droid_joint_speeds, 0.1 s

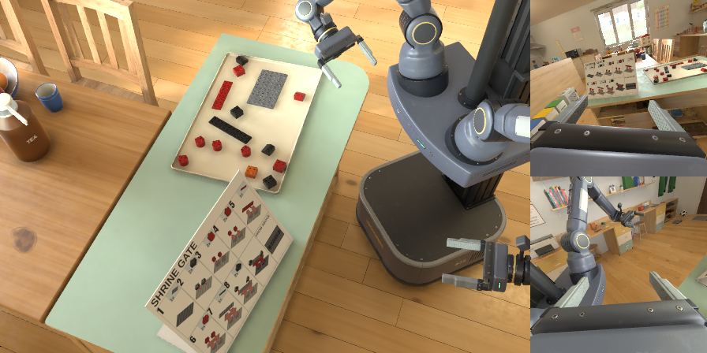R joints 21 14 11 116 44 80 60, 332 -95 1036, -19 93 -33, 98 16 -14, 110. L joints 70 25 1 95 66 89 22, 385 480 986, 78 -61 -16, -62 -71 -33, 110. Torso joints 459. Base. Camera 915 877 2220, -16 -53 -83, -92 38 -7

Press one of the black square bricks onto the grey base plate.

[0.00, 0.00, 0.00, 0.00, 0.00, 0.00, 0.00, 0.00, 0.00, 0.00, 0.00, 0.00, 0.00, 0.00, 0.00, 0.00, 0.000, 0.018, -0.015, 0.23]
